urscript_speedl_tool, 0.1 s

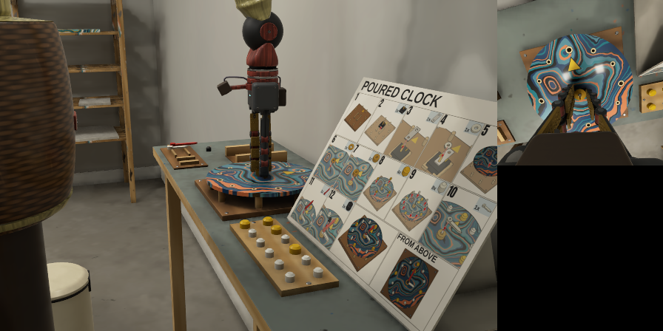R 27 300 1075, 0 100 0, 14 0 -99, 25. Base. Camera 369, 0 27 96, 100 1 0

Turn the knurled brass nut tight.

speedl(in_tool([-0.009, 0.004, 0.001, 0.06, -0.01, 2.02]), a=5)
rq_move(217)
set_base([0.000, 0.000, 0.00])
